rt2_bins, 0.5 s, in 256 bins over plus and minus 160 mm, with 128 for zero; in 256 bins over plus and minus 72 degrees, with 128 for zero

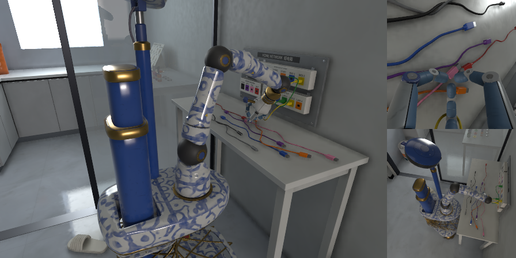R 452 180 26, -11 60 -79, 78 54 31, 14, tips 0 -15 133, 13 7 133, -13 8 133. Base. Camera -255 -726 443, 37 84 -39, 91 -41 -1

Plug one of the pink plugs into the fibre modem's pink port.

0 127 132 117 128 128 128 230 128 128 128 128 128 128 129 128 127 128 128 128
